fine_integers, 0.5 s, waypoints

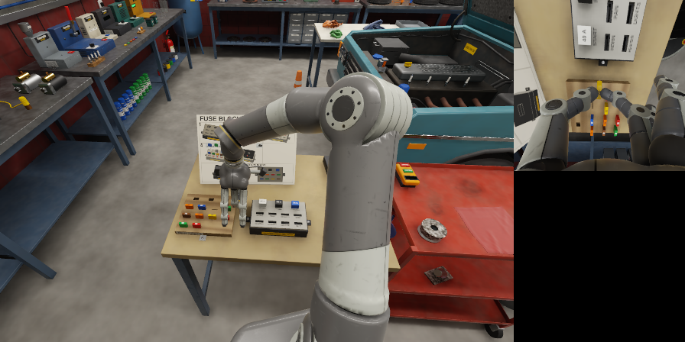R 574 100 112, -2 1 -100, -96 26 2, 2, tips 0 -14 175, 30 101 174, 0 11 177, -30 100 174. Camera 20 141 790, 70 -14 -70, -20 -98 0
57398,9995,11242,19001,-24882,-250,210,0,-1411,17460,3034,10055,17398,0,1129,17699,-3034,10033,17423

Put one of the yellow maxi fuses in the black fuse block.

54227,2746,10386,18938,-24810,-392,0,0,568,16445,3034,9415,17677,0,-1910,15988,-3034,9861,17510
